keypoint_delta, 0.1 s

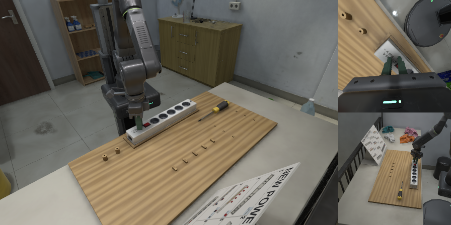R -133 483 603, 0 100 0, -6 0 100, 16. Base. Camera 556, -2 58 82, 100 3 0

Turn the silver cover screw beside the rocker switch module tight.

R501500500499501494500501507 B500500500
